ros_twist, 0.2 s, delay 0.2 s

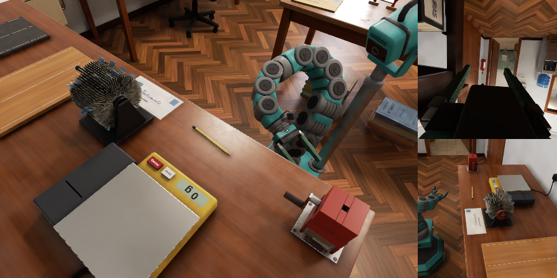R 275 121 732, 27 92 -28, -96 28 1, 80. Camera 833 139 1407, -50 -38 -78, -63 77 2

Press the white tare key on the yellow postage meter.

twist: {linear: {x: 0.000, y: -0.004, z: 0.105}, angular: {x: 0.00, y: 0.00, z: 0.00}}
gripper: {position: 0.080}
